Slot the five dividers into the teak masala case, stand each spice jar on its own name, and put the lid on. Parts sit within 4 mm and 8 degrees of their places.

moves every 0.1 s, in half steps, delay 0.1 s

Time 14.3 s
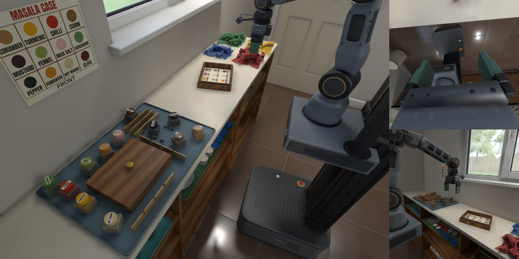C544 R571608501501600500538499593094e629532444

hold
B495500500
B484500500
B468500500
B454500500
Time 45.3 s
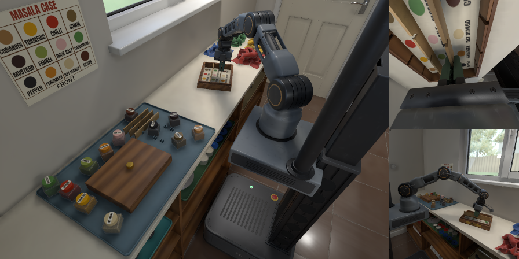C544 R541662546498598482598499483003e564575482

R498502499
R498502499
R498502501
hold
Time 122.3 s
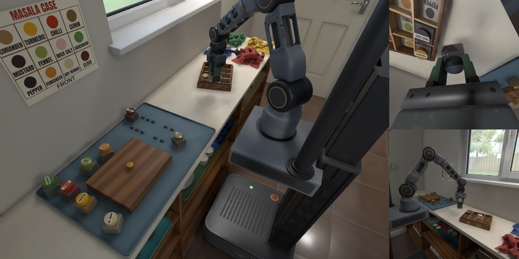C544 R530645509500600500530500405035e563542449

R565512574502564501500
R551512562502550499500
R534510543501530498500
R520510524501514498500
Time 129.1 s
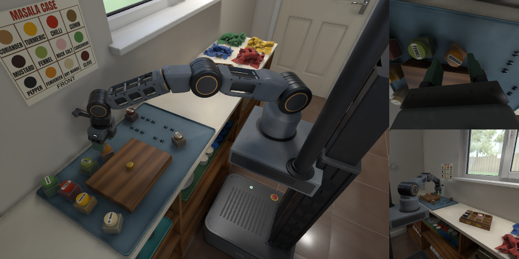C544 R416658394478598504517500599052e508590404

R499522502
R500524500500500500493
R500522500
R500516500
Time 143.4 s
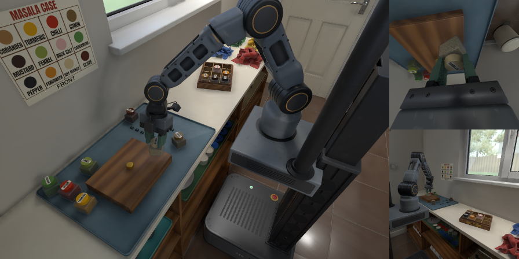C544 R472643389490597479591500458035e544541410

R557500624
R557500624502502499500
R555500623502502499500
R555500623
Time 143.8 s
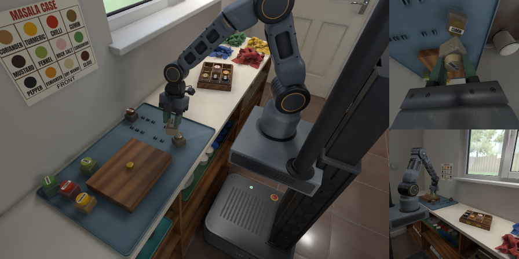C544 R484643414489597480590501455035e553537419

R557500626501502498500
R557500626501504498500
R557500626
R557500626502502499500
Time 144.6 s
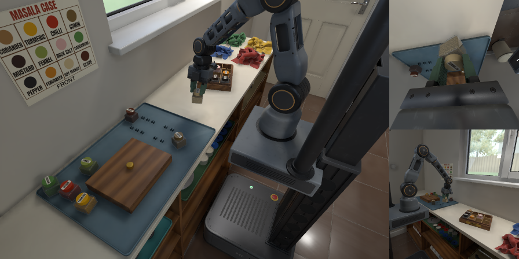C544 R508642465489597480588500452035e561537435

R556502627
R557504626
R557504626502502501500
R559506626
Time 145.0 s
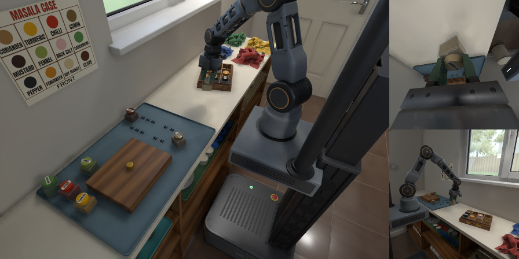C544 R519643488489597480587499451035e562540444

R558506628501504498500
R558506628
R556506627
R557506626502502501500
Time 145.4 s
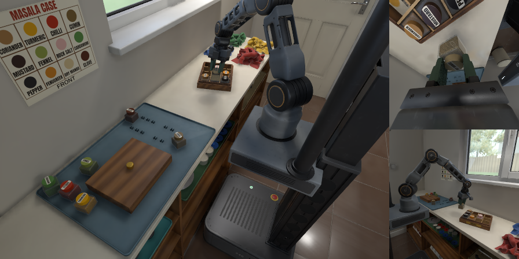C544 R531644513489597480586499449035e565547459

R557508624
R556510619500502500500
R548512604501502498500
R539514585
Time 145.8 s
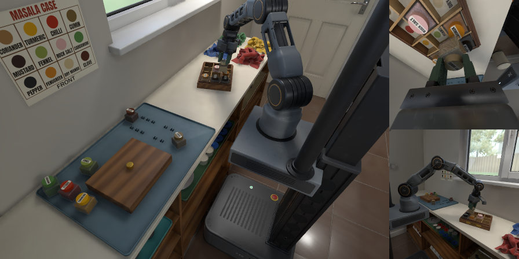C544 R544645541488597480585499448035e569564477

R526512557502502501500
R516510533
R506506514
hold
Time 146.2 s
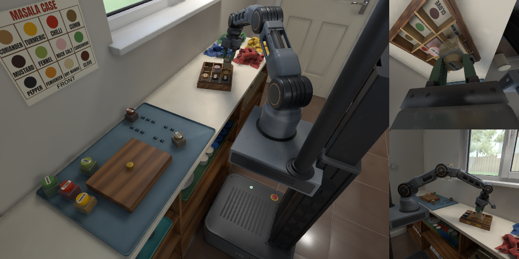C544 R549647551488597481584500447035e571572482

hold
hold
R498506499
R498516501499500498500
R498526501
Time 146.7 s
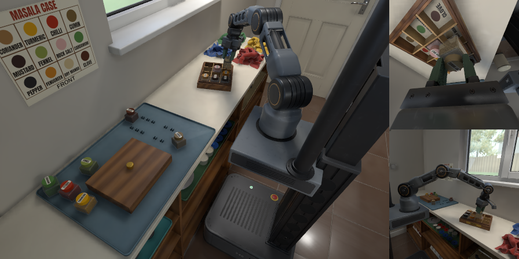C544 R549648552488597481585500447035e571572482

R500534500
R501536498
R500538500
R500538500
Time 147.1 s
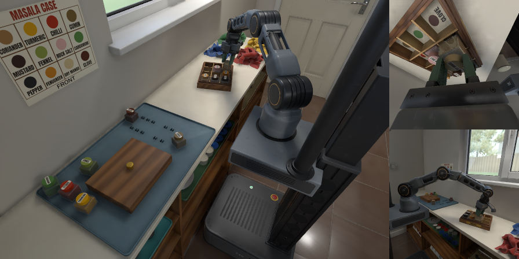C544 R549655552489597480585499447035e570577484

R500538500
R500528500
R500520500
R500510500
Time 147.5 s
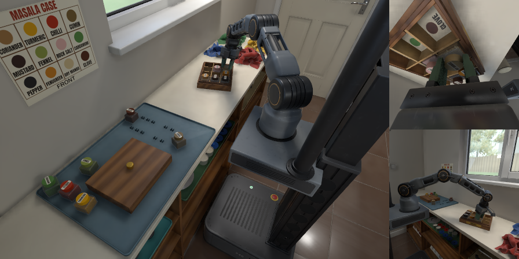C544 R549662552489597480585499447035e570579486

R500504500500500500510
R500500500500500500508
hold
hold
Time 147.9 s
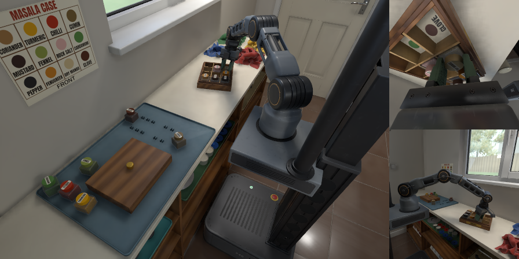C544 R549663552489597480585499447040e570580486

hold
hold
R500494500
R499486498
R498474491
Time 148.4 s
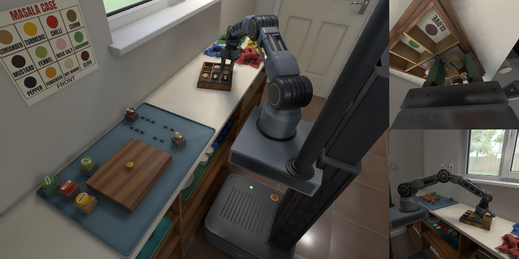C544 R549662552489597480585499447043e570579485

R497468481501498498500
R496466455502498499500
R494472426503496497503
R491478396505496497500
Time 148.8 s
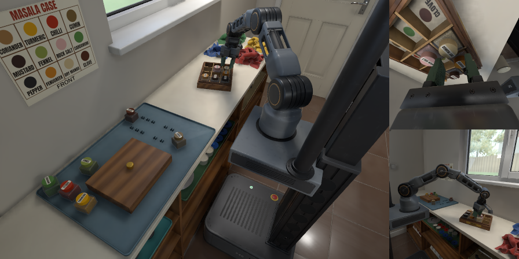C544 R548656545490598481585499448043e569572482

R490488377505494497500
R487492368505494497500
R482494369505492495504
R466498374508490494500
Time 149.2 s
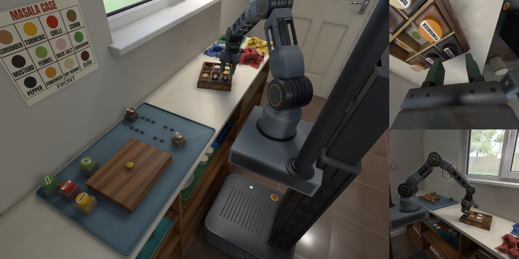C544 R545653516494599486588499452047e568549462

R449500382512486493500
R429504395517484492500
R414506406519482493500
R402508411519478493500
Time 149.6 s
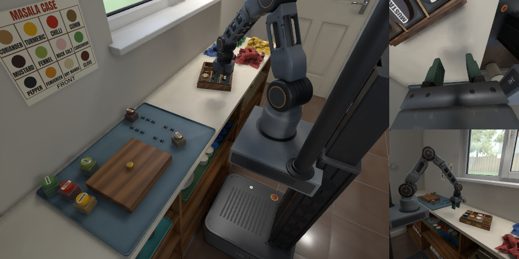C544 R534654496499600496592499460047e564542450

R397508414521478493504
R395510415522478494500
R394510417522478494500
R391508422520480495500
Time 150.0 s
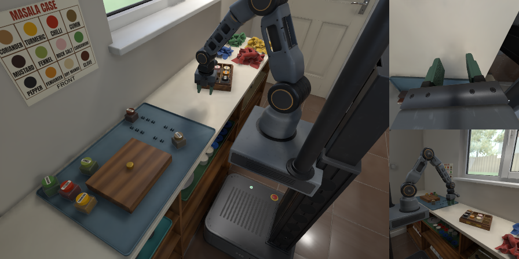C544 R513656478504599512597499476051e555541440

R384506431517484498500
R376504445513488499500
R370504458511492499500
R366504467506494500500
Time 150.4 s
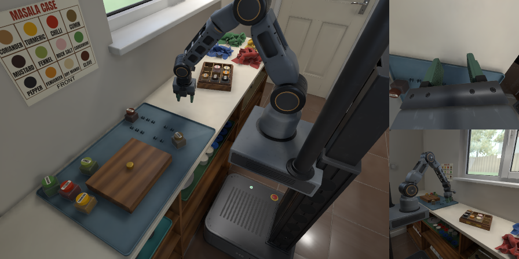C544 R485657464504597524599499487051e538547431

R363502469504494501500
R362502472504494501500
R364502473504496501500
R366502474504496501500
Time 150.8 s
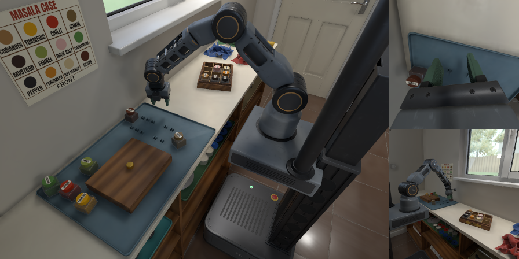C544 R457657458503596528600499490051e523561428

R371502473504496501500
R387502473504496501500
R411502476504498501500
R441500480
